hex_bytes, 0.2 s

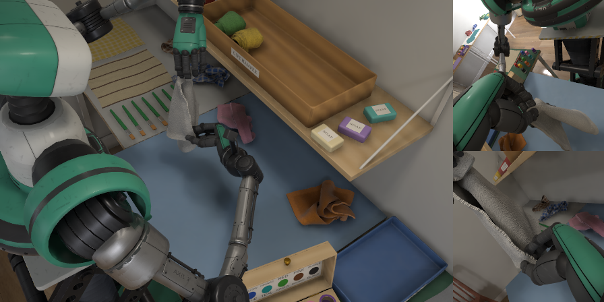R -90 851 811, -92 30 27, 28 0 96, 0, tips 15 42 123, 20 57 125, 4 57 124, -13 53 121, -27 55 109. L -97 668 860, -1 100 0, 6 0 100, 1, tips 19 -42 123, 21 -59 125, 4 -58 124, -12 -54 122, -27 -56 109. Base. Camera 1092, 1 75 67, 100 -1 0

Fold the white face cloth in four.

7F97E67B57DD77481EFFF8008008008008008008008008008008008008008008007EC82983481E7FF728FFF800800800800800800800800800800800800800800800800800800
